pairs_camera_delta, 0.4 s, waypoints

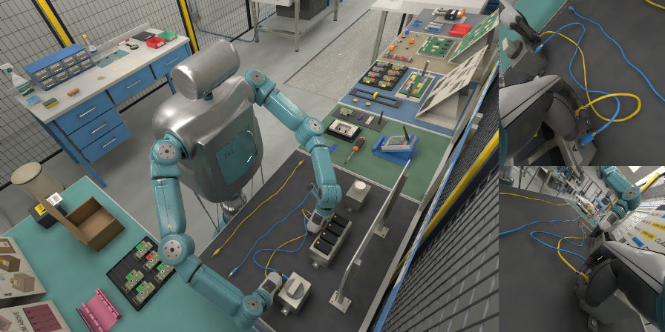R 92 434 974, 23 50 84, 61 -75 28, 0, tips 18 36 105, 19 55 108, 7 45 63. L 278 248 1110, 33 36 87, 53 -84 14, 0, tips 18 -36 105, 19 -56 108, 7 -45 62. Base. Camera 1056, -13 -66 -74

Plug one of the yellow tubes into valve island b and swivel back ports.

R: position x=+5 y=+2 z=-3 rotation rx=-0.1 ry=+0.1 rz=+0.1 grip=+1 thumb thumb_x=+3 thumb_y=+19 thumb_z=-11 index index_x=+4 index_y=-20 index_z=-14 middle middle_x=+0 middle_y=+0 middle_z=+0 | L: position x=+5 y=+3 z=-3 rotation rx=-0.1 ry=+0.4 rz=+0.1 grip=+1 thumb thumb_x=+3 thumb_y=-18 thumb_z=-10 index index_x=+5 index_y=+19 index_z=-15 middle middle_x=+0 middle_y=+0 middle_z=+0
